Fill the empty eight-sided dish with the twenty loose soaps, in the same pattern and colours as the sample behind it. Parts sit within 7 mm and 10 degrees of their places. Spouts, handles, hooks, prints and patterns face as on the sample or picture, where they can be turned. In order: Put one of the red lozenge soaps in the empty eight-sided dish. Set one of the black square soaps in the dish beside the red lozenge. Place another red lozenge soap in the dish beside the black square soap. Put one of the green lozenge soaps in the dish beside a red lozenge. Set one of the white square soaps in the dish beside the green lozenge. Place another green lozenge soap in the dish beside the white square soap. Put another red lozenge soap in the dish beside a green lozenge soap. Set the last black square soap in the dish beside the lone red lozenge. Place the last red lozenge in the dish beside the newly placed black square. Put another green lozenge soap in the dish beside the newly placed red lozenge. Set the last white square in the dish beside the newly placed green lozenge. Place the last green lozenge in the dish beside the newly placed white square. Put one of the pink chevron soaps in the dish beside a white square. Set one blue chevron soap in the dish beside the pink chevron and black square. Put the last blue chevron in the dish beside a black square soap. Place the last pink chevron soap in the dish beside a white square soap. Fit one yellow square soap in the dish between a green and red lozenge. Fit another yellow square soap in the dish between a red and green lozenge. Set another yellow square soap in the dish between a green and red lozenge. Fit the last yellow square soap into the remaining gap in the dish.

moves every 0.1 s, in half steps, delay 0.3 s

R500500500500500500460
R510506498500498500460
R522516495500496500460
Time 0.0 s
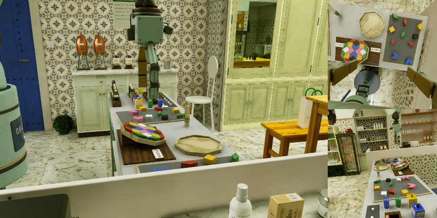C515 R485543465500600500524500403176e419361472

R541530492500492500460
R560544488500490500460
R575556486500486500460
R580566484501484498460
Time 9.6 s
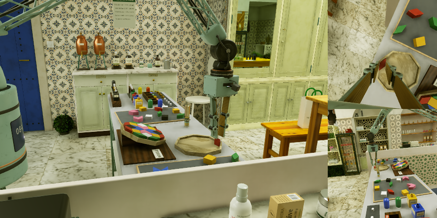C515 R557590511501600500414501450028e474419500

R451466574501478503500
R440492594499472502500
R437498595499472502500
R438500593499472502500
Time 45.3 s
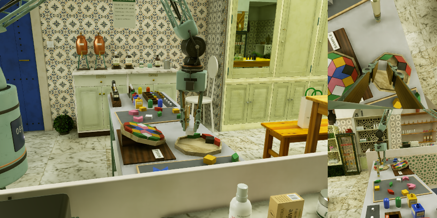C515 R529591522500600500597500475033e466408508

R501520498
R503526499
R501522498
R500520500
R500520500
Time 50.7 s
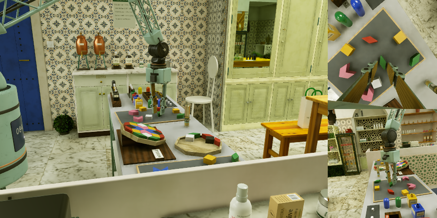C515 R492599611500600500585500447039e442416570

hold
hold
hold
hold
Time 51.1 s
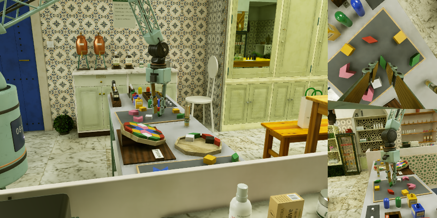C515 R492599611500600500585500447024e442416570

hold
hold
R500484500
R502464496
R504442482500502500500
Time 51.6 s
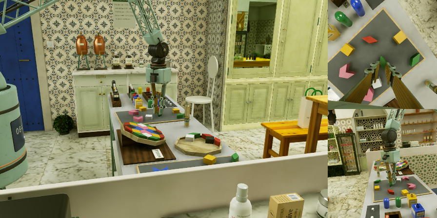C515 R492599611500600500585500447023e442416570

R511438461499506502500
R518454431499510502500
R526480409499514502500
R529498397499516502500
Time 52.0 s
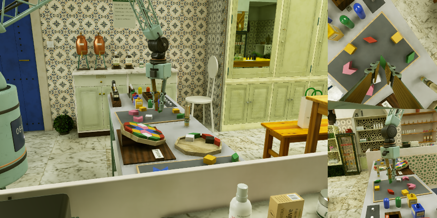C515 R493589607501600500584500446023e440408564

R530498395499516502500
R529500397497516501500
R527502396496516500500
R527502396496516498500
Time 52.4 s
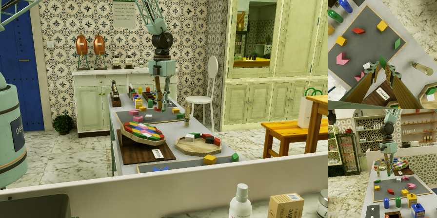C515 R499586586500600502578501437023e445403551

R527498396496516498500
R529498397498516499500
R529500397497516501500
R527500396497514501500
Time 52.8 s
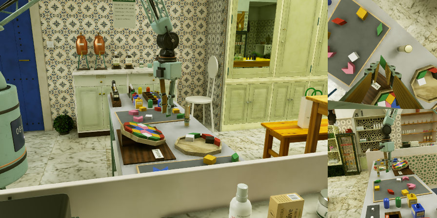C515 R505586564500600501569501428023e451400537

R527500396496514500500
R529500397496516498500
R528502399496516498500
R525508410498514499500
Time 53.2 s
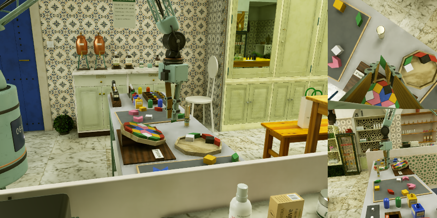C515 R511586542499600501561501421023e456399522

R520514426498512499500
R514520449
R509520471496504498500
R505516489
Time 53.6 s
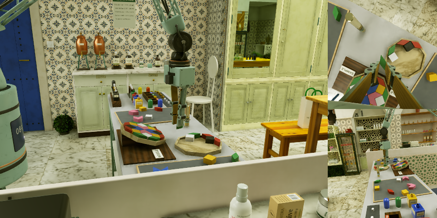C515 R516588523500600502552502415023e460400509

R502512496
hold
hold
R499500502
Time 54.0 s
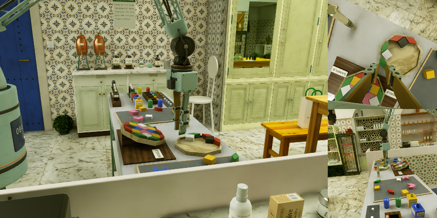C515 R518591519500600500551500414023e463403508

hold
hold
hold
R500510500
R500520500
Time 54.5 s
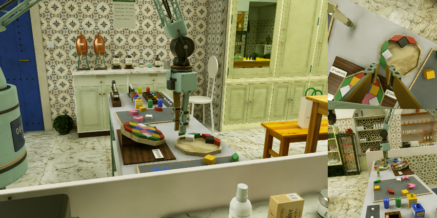C515 R518592519500600500551500414023e463403508

R503526497
R506522496
R503520499
R497520501
R497514503
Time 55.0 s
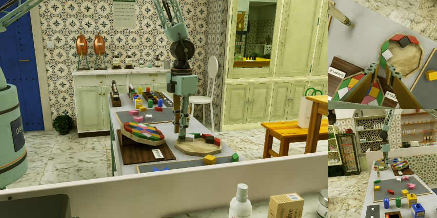C515 R518596519500600500551500414023e465407508

R497508503
R499502502
R500502500500500500510
R500502500501500503505
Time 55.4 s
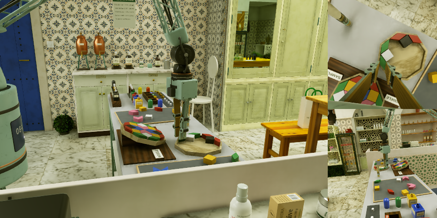C515 R518599519500600500551500414023e467409509

hold
R500500500500500500500
hold
hold
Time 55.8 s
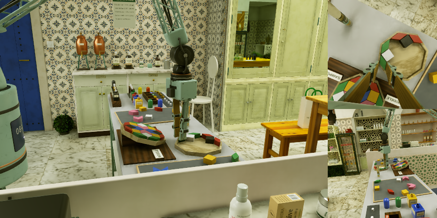C515 R518600519500600500551500414033e467409508

hold
hold
R502484501
R500464504
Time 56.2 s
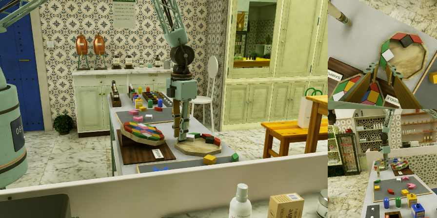C515 R518600519500600500551500414028e467409509

R495444522500504500500
R488442545500508500510
R483456576499514502500
R478478598499518502500
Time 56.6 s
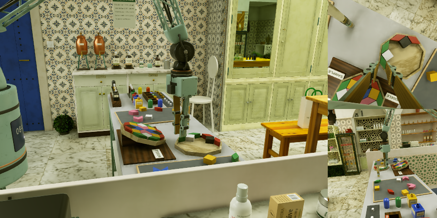C515 R517593521500600500550500413028e463404509

R477494608499518502500
R477498608500518500500
R477500608502518501500
R476502610502518501500
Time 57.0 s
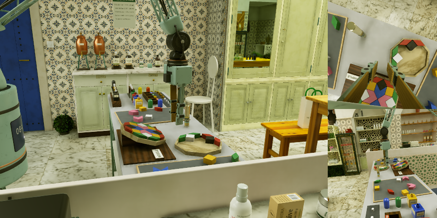C515 R513587540500600499539499408038e457400522

R477502608502520501500
R477500608504520500500
R475500607504518500500
R475500607504518500500
